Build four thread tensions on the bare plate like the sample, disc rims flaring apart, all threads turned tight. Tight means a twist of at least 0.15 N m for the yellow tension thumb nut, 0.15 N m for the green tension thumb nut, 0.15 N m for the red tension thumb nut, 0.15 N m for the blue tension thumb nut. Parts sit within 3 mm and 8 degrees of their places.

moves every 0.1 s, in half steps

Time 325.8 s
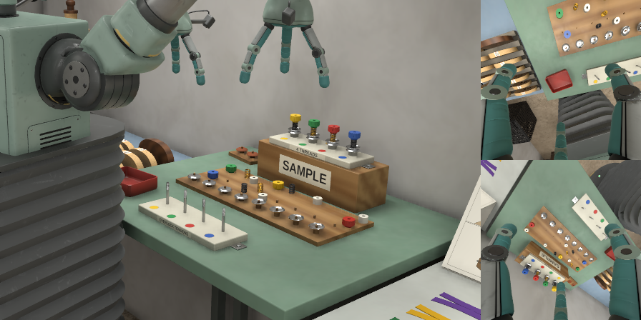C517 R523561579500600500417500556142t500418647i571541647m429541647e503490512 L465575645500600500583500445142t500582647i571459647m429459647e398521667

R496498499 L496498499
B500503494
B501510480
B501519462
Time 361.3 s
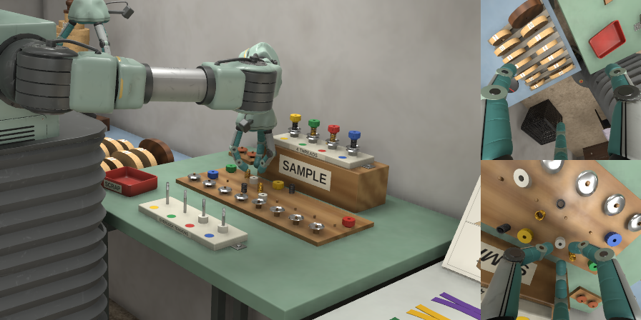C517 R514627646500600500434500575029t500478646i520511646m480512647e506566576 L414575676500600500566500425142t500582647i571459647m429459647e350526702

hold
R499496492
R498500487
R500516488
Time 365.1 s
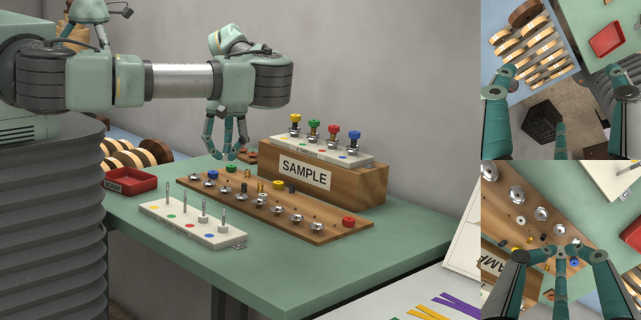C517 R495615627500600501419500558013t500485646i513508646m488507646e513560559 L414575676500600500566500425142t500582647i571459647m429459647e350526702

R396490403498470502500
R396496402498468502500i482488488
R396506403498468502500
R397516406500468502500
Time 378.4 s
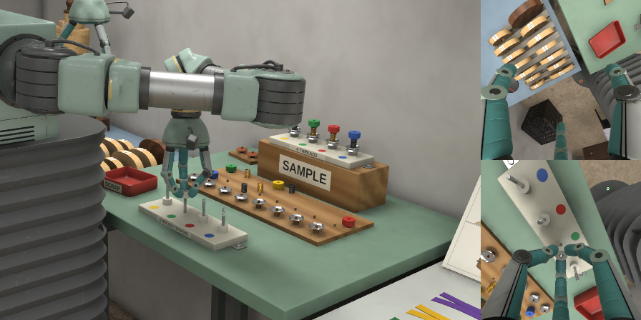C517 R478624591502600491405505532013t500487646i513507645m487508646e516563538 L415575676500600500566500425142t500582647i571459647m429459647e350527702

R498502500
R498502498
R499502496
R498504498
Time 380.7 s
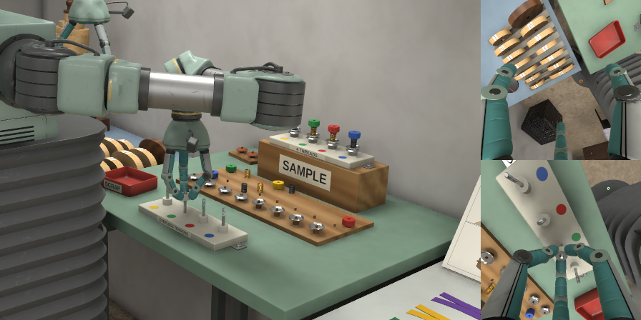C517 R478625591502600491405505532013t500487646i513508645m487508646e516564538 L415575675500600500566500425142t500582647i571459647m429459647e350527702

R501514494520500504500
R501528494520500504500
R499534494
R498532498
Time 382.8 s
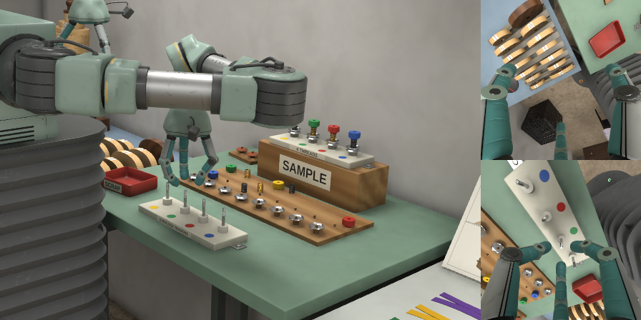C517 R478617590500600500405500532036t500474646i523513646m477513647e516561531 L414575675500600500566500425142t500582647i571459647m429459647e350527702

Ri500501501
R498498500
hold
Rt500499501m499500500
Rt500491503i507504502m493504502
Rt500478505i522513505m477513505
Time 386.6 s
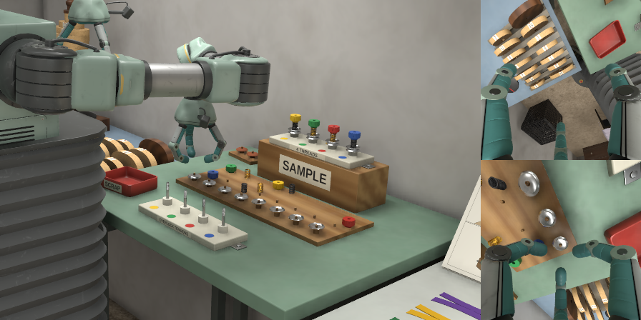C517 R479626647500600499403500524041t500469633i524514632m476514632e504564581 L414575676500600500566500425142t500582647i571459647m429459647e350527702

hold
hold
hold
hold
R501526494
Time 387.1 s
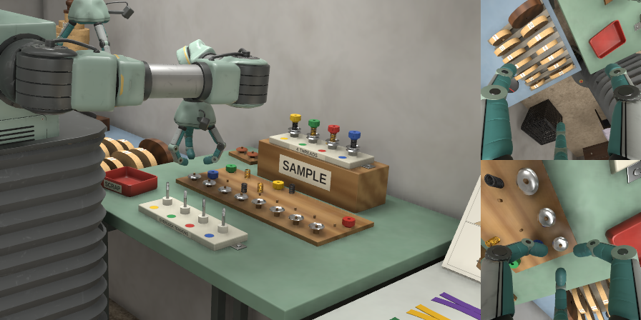C517 R479627647500600500403500524043t500470632i525515633m475515633e503565581 L414575676500600500566500425142t500582647i571459647m429459647e350527702

R501550494
R501558494
R501542496
R501522496
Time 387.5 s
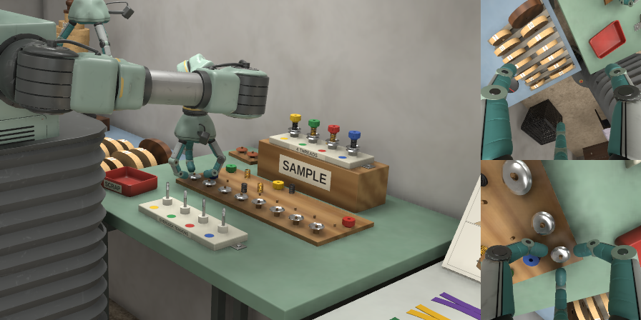C517 R479635646500600499403500524043t500470632i525515633m475515633e503570581 L414575676500600500566500425142t500582647i571459647m429459647e350527702

hold
hold
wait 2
Rt500506500i495497499m505497499
hold
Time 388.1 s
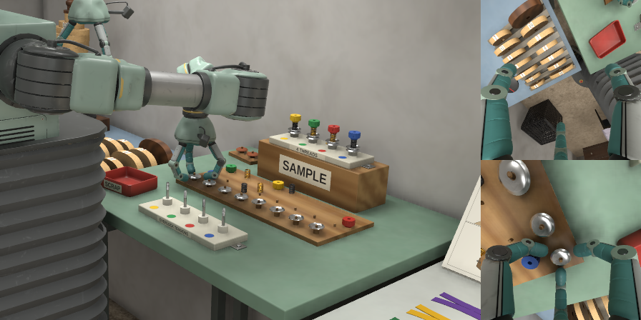C517 R479636646500600500403500524041t500471632i524514633m475514633e503571580 L414575676500600500566500425142t500582647i571459647m429459647e350527702

Rt500505500i495497500m505497500
Rt500503500i496498500m504498500
Rt500503500i496498500m504498500
Rt500503500i496497500m504498500
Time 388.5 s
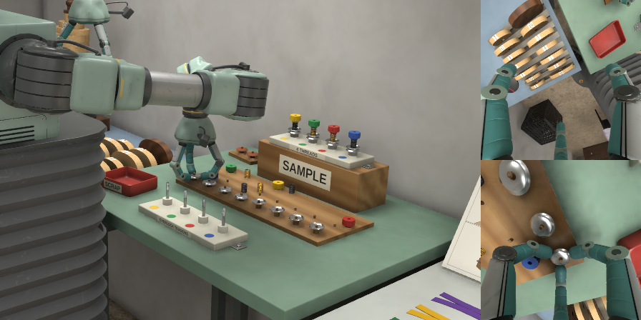C517 R479636646500600500403500524028t500477632i519511633m481511633e503571580 L414575676500600500566500425142t500582647i571459647m429459647e350527702

Rt500503500i496497500m504497500
Rt500500499i498499498m502499498
Rt500502498i495498497m504497497
Ri496498497m504498497
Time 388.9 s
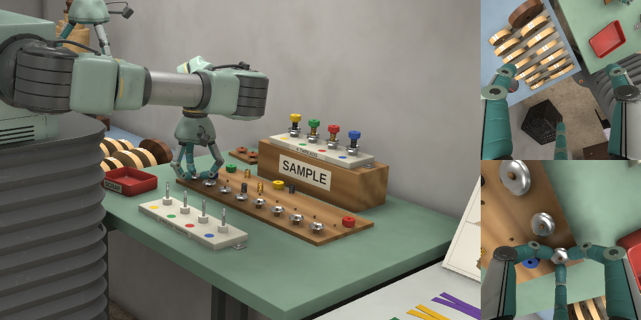C517 R479636646500600500403500524024t500478632i517510632m483510632e503571580 L414575676500600500566500425142t500582647i571459647m429459647e350527702

R500496498t500503499i496497498m505498498
R500488498
R500476498
R498462498502500500500m504497498
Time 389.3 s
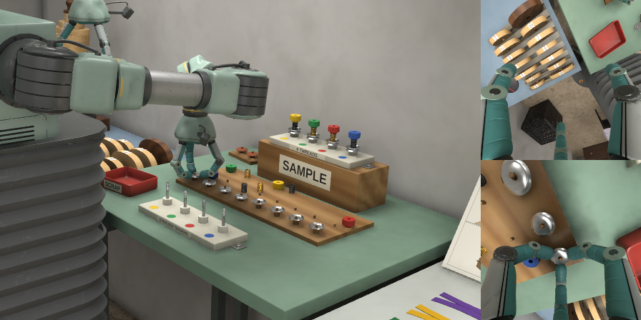C517 R479635646500600500403500524024t500479632i517509632m484510632e503570580 L414575676500600500566500425142t500582647i571459647m429459647e350527702

R497446485i495498498
R490428464502502500500
R483422436500504500500
R476432410500506500500
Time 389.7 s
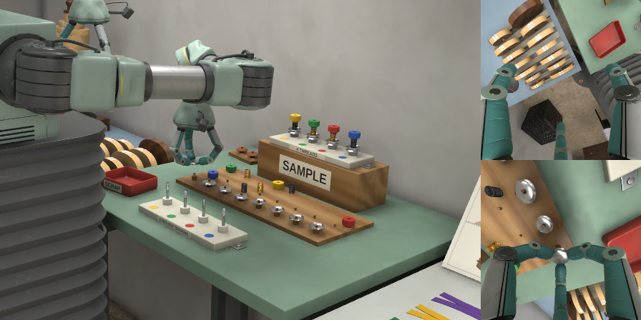C517 R478625642500600501403500525023t500479632i516509632m483509632e506564577 L414575676500600500566500425142t500582647i571459647m429459647e350527702

R471450393500506500500
R467466382500506500500
R468480378500506500500
R466488376498506502500
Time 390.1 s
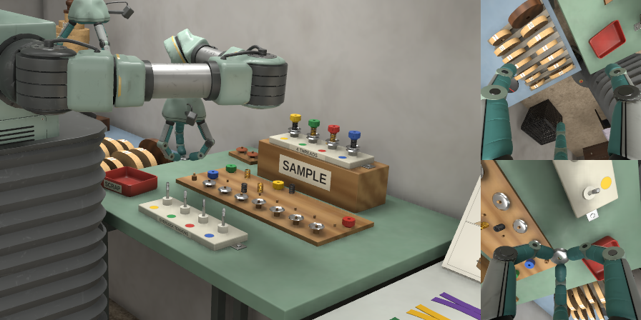C517 R473618624501600501404500528023t500479632i516510632m483509632e511561565 L414575676500600500566500425142t500582647i571459647m429459647e350527702

R468502378498506502500
R467514380498506502500
R473524404500506500500
R481526438
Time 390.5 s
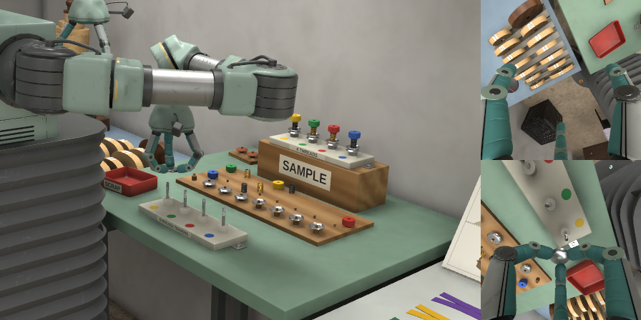C517 R468620605500600501405500531023t500479632i516510632m483509632e514564552 L414575676500600500566500425142t500582647i571459647m429459647e350527702

R491520472
hold
hold
hold
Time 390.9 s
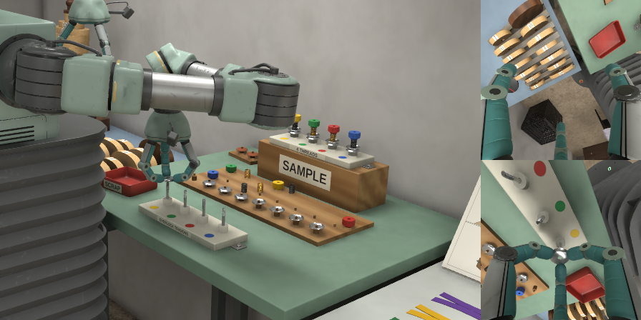C517 R467623602500600501405500532023t500479632i516510632m483509632e514567550 L415575676500600500566500425142t500582647i571459647m429459647e350527702

hold
R498504498
R498510498
R498516498
R498516498
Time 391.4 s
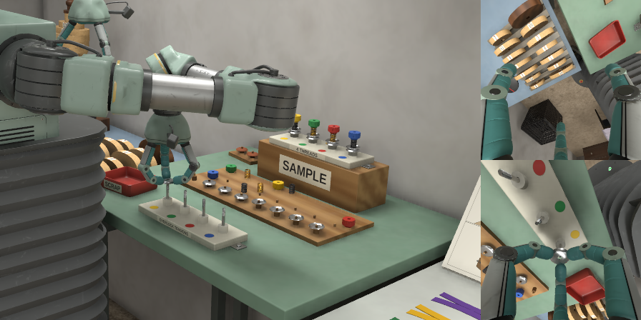C517 R467624602500600501405500532023t500479632i516510632m483509632e514568550 L414575676500600500566500425142t500582647i571459647m429459647e350527702

hold
R498504498i497497498
hold
hold
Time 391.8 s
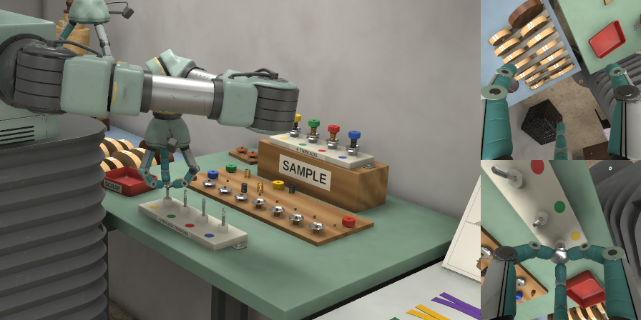C517 R467626602500600501405500532023t500479632i516509632m484509632e514569550 L414575676500600500566500425142t500582647i571459647m429459647e350527702

hold
R498508502486500497500
R497518504474500495500
R497518504474500495500
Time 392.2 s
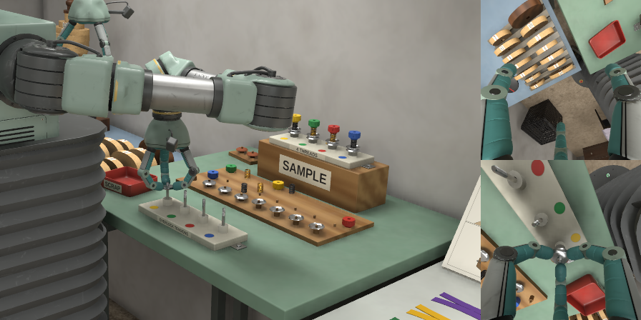C517 R467628602502600493405504532023t500479632i516509632m484509632e514568554 L414575675500600500566500425142t500582647i571459647m429459647e350527702

R498514502
R499506496
R501504492
R501502494
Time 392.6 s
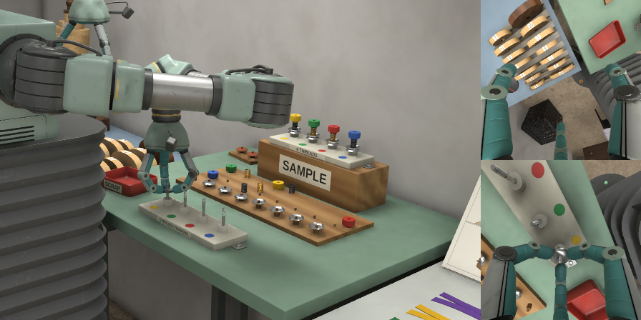C517 R467629602503599488405506532023t500479632i516509632m484509632e513568557 L414575676500600500566500425142t500582647i571459647m429459647e350527702

R501504496
R498502498
hold
hold
hold
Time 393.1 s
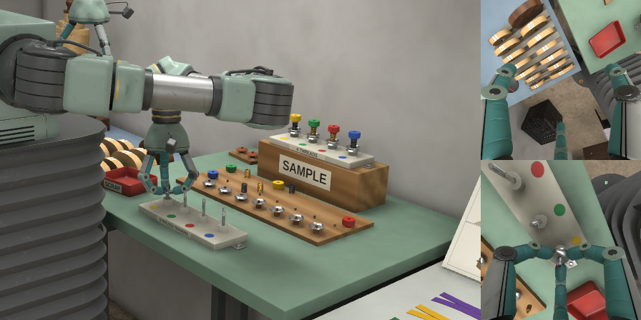C517 R467630602503599488405506532023t500479632i516509632m484509632e513569557 L414575676500600500566500425142t500582647i571459647m429459647e350527702

R498508498514500503500
R499518496524500504500
R501522496524500504500
R501516496516500503500
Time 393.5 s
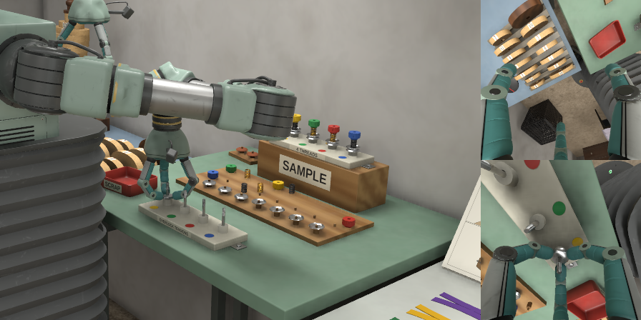C517 R467633602501600498405501532023t500479632i516509632m484509632e513572552 L414575676500600500566500425142t500582647i571459647m429459647e350527702

R500510498
R498504498
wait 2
R498496498t500502499i497498498m503498498
Rt500501499i499499499m501499499
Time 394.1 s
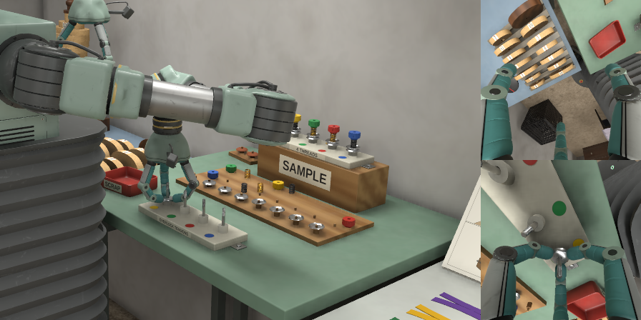C517 R467634602500600500405500532023t500479632i516509632m484509632e514574550 L414575676500600500566500425142t500582647i571459647m429459647e350527702

R498492498t500499500i501500500m499500500
R498488498t500498500i502501500m498501500
R500474498t500496500i503502500m497502500
R500460498t500495500i505503500m495503500
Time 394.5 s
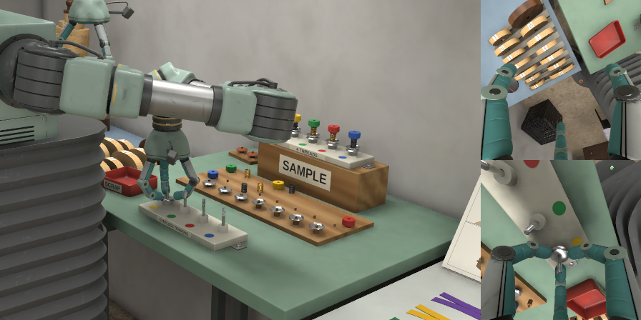C517 R467632602500600500405500532027t500476632i518510632m482510632e514573550 L414575676500600500566500425142t500582647i571459647m429459647e350527702

R500444498t500494500i508505500m493505500
R501436504
R519444532500494500500
R539458564500490500500
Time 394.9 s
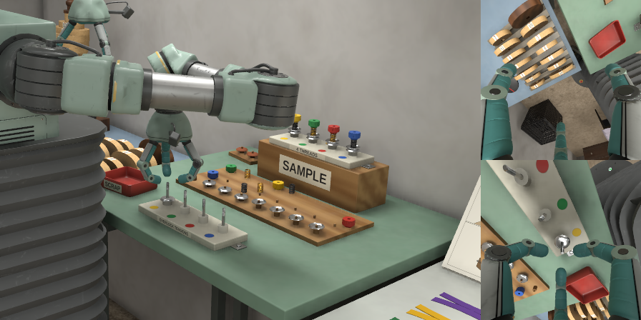C517 R468623603500600500405500531042t500471632i525514632m475514632e514567551 L414575675500600500566500425142t500582647i571459647m429459647e350527702

R556478592500486500500
R564492603500486500500
R568504606500486500500
R568512606500486500500
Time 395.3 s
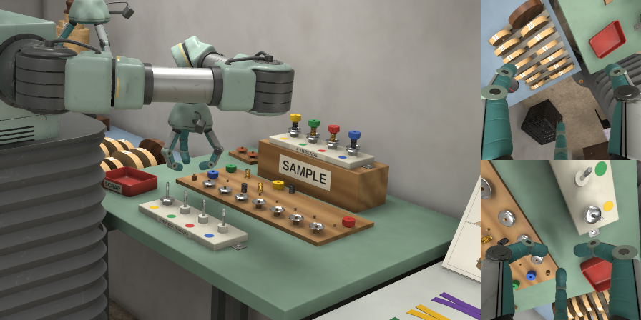C517 R479622621500600499403500523043t500470632i526515632m475515632e513563559 L415575676500600500566500425142t500582647i571459647m429459647e350527702

R565528599500484500500
R557540590502484498500
R540542560
R520534532
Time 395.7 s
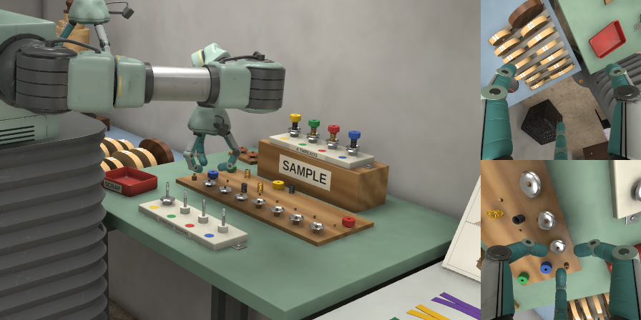C517 R488628635500600499401500516043t500470632i526515632m475515632e510564568 L414575676500600500566500425142t500582647i571459647m429459647e350527702

R506520509
hold
hold
R500498498500500500500
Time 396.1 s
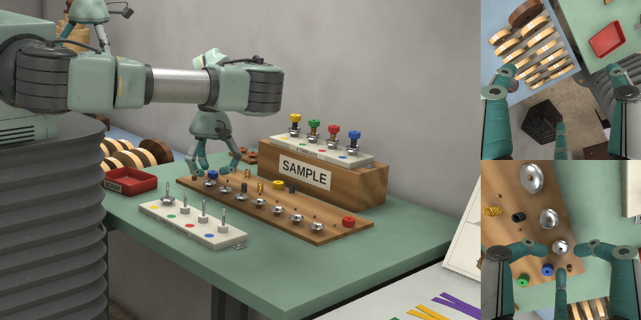C517 R488630636500600500401500515043t500470632i526515632m475515632e509566569 L414575676500600500566500425142t500582647i571459647m429459647e350527702

R500498498
hold
hold
R498516498
R498530498
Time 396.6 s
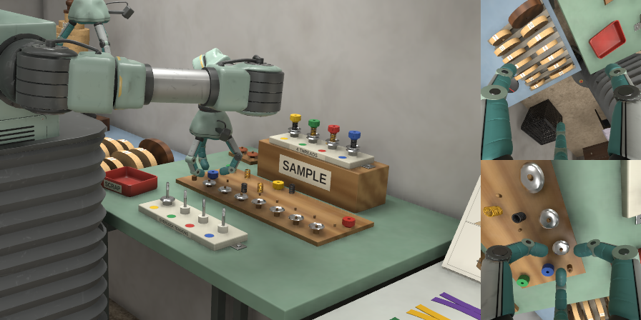C517 R488630636500600500401500515043t500470632i526515632m475515632e509566569 L414575676500600500566500425142t500582647i571459647m429459647e350527702

R498538498
R500532498
hold
R499508496
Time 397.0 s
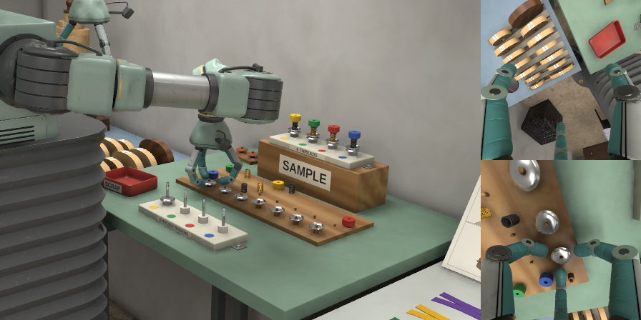C517 R488636636500600500401500515043t500470632i526515632m475515632e509570569 L414575676500600500566500425142t500582647i571459647m429459647e350527702

hold
hold
hold
Rt500505500i497498500m503498500
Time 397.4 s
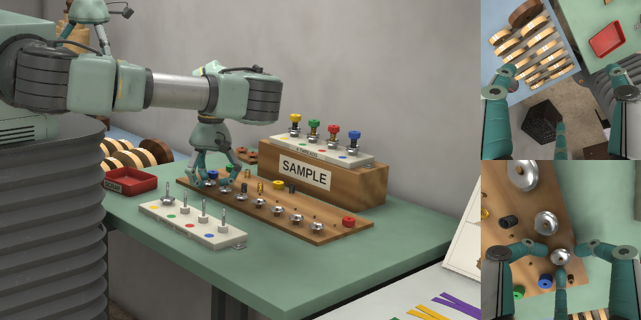C517 R488636636500600500401500515043t500471632i526515632m475515632e509570569 L414575676500600500566500425142t500582647i571459647m429459647e350527702

Rt500506500i496498500m504497500
Ri496498500
Rt500503500i496498500m504498500
Rt500502500i496498500m504498500
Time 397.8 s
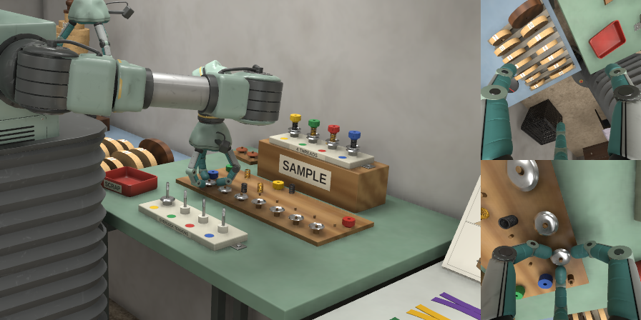C517 R488636636500600500401500515032t500477632i521512632m479512632e509570569 L414575676500600500566500425142t500582647i571459647m429459647e350527702

Rt500502500i496498500m504498500
Rt500503500i496498500m504498500
Rt500503500i496497500m504498500
Rt500499500i499499500m501500500
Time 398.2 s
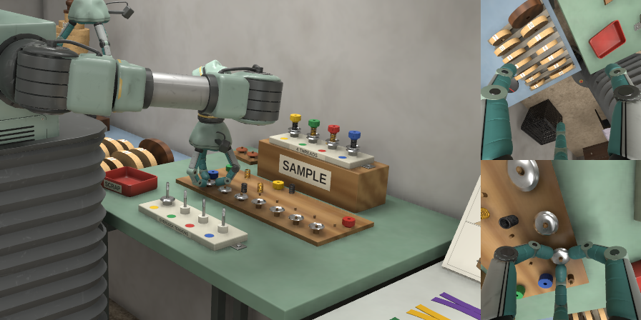C517 R488636636500600500401500515026t500479633i518510633m483510633e509570569 L414575676500600500566500425142t500582647i571459647m429459647e350527702

Rt500501498i496498497m504498497
Rt500502498i495498497m504497497
R500492498t500503498i495497497m505497497
R500484498t500503499
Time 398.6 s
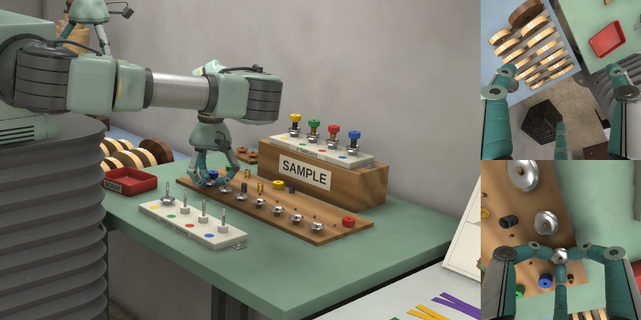C517 R488636636500600500401500515024t500479632i517510632m484510632e509570569 L414575676500600500566500425142t500582647i571459647m429459647e350527702

R500470498
R499454494
R495434475500504500500
R487420451500508500500i496498498
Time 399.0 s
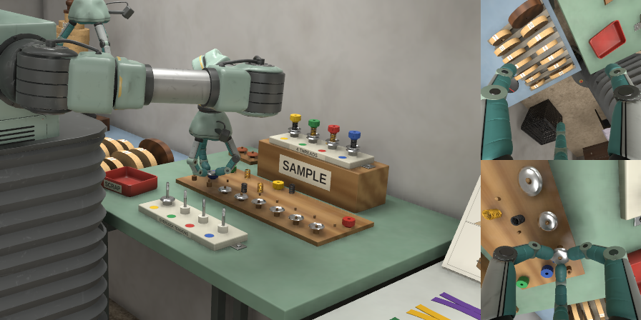C517 R488628634500600500401500516024t500479632i517510632m484509632e509566568 L414575676500600500566500425142t500582647i571459647m429459647e350527702

R480426421500510500500
R474440400500512500500
R470460385500512500500
R470474378500512500500
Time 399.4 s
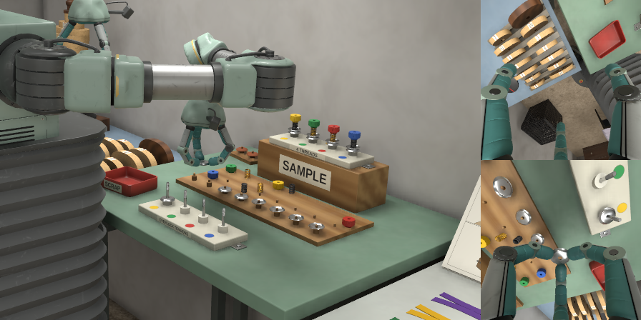C517 R484619619500600500403500523024t500479632i517510632m484509632e513561557 L414575676500600500566500425142t500582647i571459647m429459647e350527702

R468486374500512500500
R468496374500512502500
R468508376500512502500e505510405
R470518387498512502500
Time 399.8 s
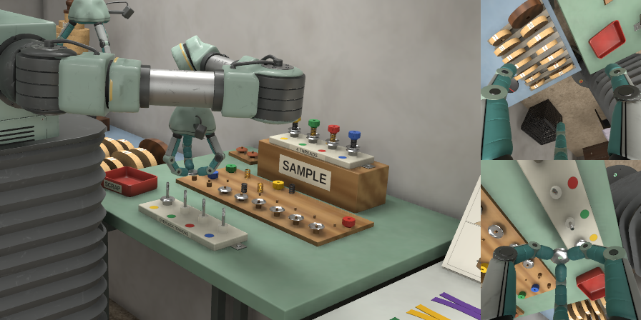C517 R479619598500600501404500529024t500479632i517510632m484509632e516562540 L414575675500600500566500425142t500582647i571459647m429459647e350527702

R478524419
R486524455
R495516483500502500500
R497508495
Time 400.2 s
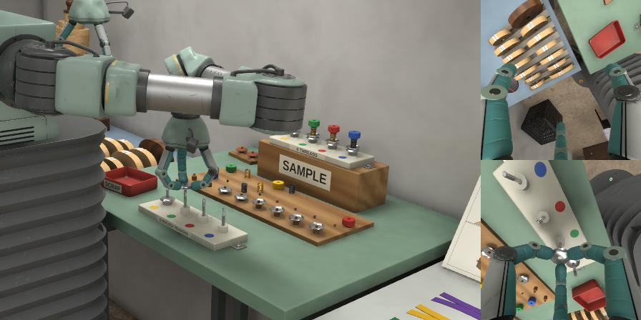C517 R477623591500600500405500532024t500479632i517510632m484509632e516564532 L415575675500600500566500425142t500582647i571459647m429459647e350527702

hold
hold
hold
R498504500
R498510500
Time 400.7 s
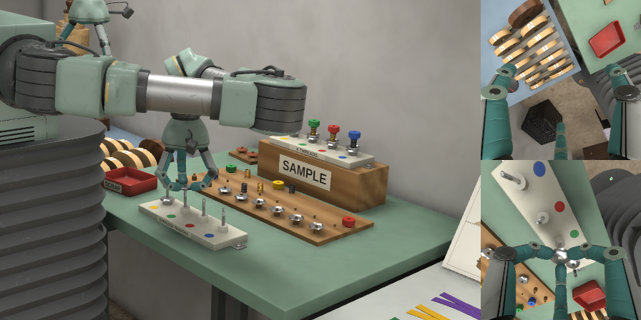C517 R477623591500600500405500532024t500479632i517510632m484509632e516564532 L414575675500600500566500425142t500582647i571459647m429459647e350527702

R500514500
R500516500
hold
hold
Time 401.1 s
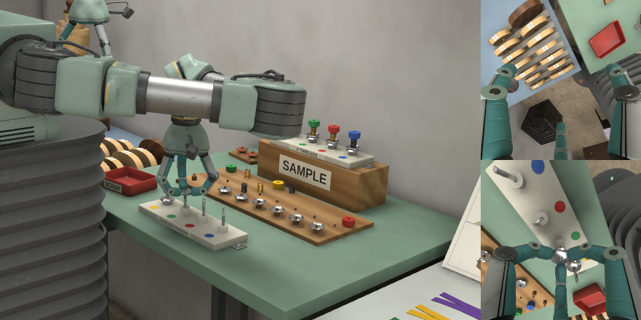C517 R477626591500600500405500532024t500479632i517510632m484509632e516566532 L415575675500600500566500425142t500582647i571459647m429459647e350527702

hold
hold
R498508502486500497500
R497518504474500495500
R497518506476500496500
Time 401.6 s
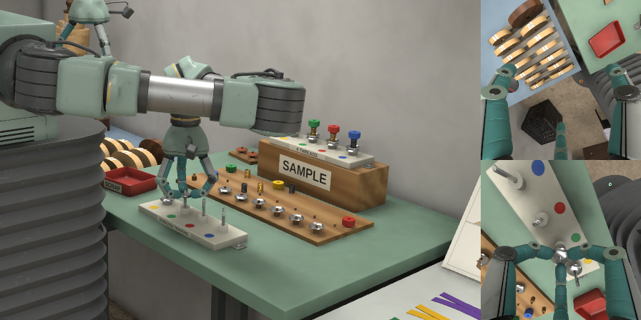C517 R477628591501600492405504532024t500479632i517510632m484509632e516566536 L415575675500600500566500425142t500582647i571459647m429459647e350527702

R498514502
R498506498
R499504494
hold
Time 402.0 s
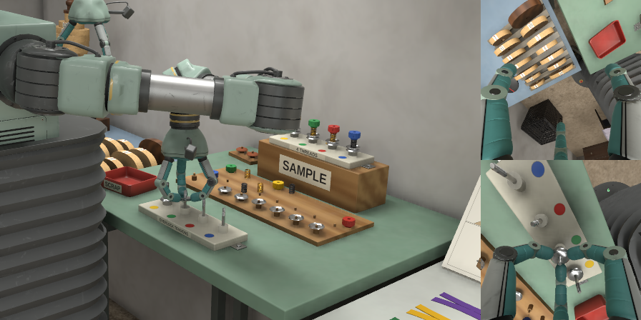C517 R477629591502599488405506532023t500479632i517509632m484509632e516566540 L414575675500600500566500425142t500582647i571459647m429459647e350527702

R499502496
hold
hold
hold
hold
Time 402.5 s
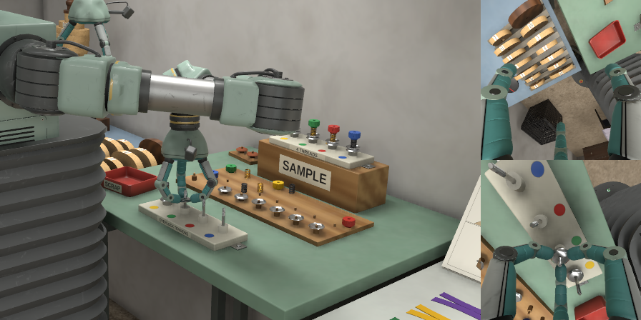C517 R477630591502599488405506532023t500479632i517510632m484509632e516567540 L414575676500600500566500425142t500582647i571459647m429459647e350527702

R498510498512500502500
R498518498524500504500
R499522496524500504500
R501516496
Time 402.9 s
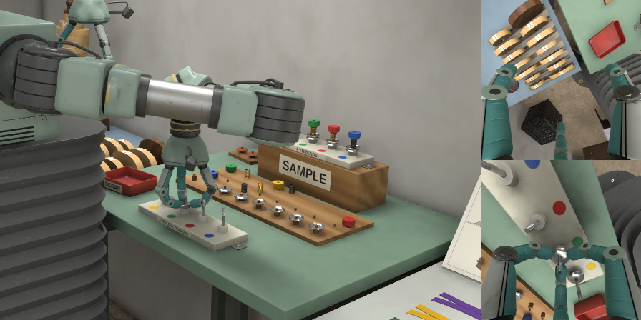C517 R477633591500600498405501532023t500479632i517510632m484509632e515570534 L414575675500600500566500425142t500582647i571459647m429459647e350527702

R498510498
hold
hold
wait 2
R500496498t500502499i498499499m502499499
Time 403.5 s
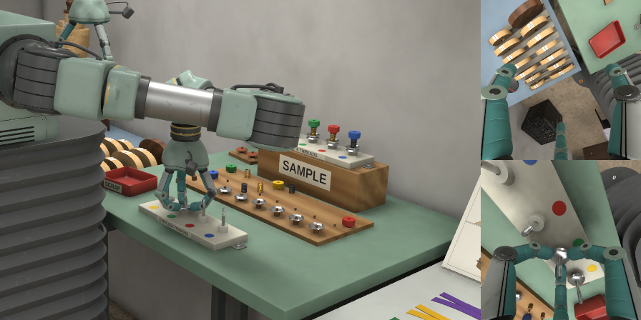C517 R477634591500600500405500532023t500479632i516510632m484509632e515571532 L415575676500600500566500425142t500582647i571459647m429459647e350527702

R500494498t500499500i500499500m501500500
R498492498t500498500i501501500m499501500
R498488500t500497500i503502500m497502500
R498474500t500496500i504502500m496502500
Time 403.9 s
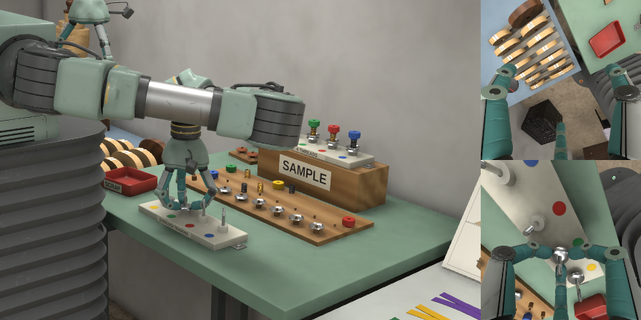C517 R477633591500600500405500532028t500477632i518511632m482511632e515571532 L414575675500600500566500425142t500582647i571459647m429459647e350527702

R498458500t500493500i507504500m492504500
R498444498
R501438504i505503500
R519446532500498500500
